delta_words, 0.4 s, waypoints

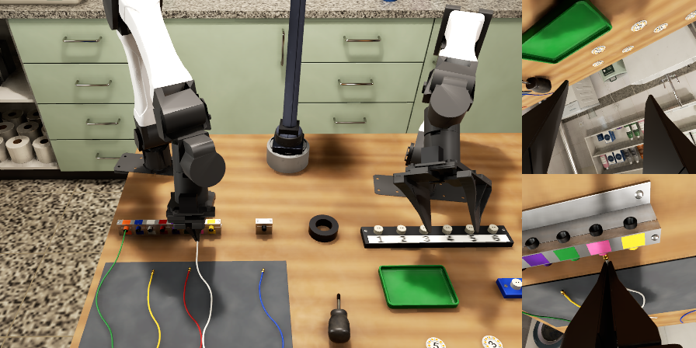R -117 626 587, 0 93 -35, 100 0 1, 1. L 324 544 535, -10 60 -80, 73 -50 -46, 75. Camera 654, 0 63 78, 100 0 0

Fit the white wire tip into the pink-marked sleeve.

R away 5 tipaway 1 close 1 L right 0
